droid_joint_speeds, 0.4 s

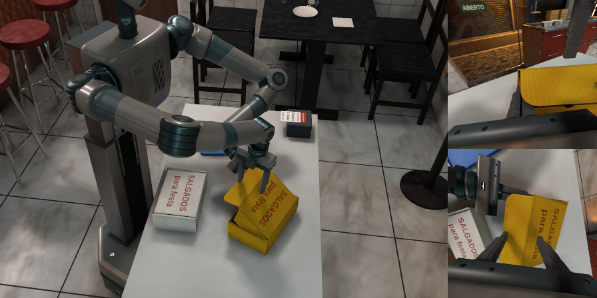R joints 101 11 -118 95 104 -65 -14, 568 -6 185, -7 -1 -100, 100 2 -8, 80. L joints 61 29 -112 123 -10 -96 113, 582 106 100, 88 2 -48, 5 -100 6, 2. Torso joints 809. Base. Camera 1092 -991 1371, -40 62 -67, 83 55 0

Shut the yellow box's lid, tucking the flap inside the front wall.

[0.01, 0.01, -0.02, 0.08, -0.10, 0.05, 0.10, 0.38, 0.00, 0.00, 0.00, 0.02, -0.01, -0.02, 0.00, 0.78, 0.000, 0.000, 0.000, 0.000]
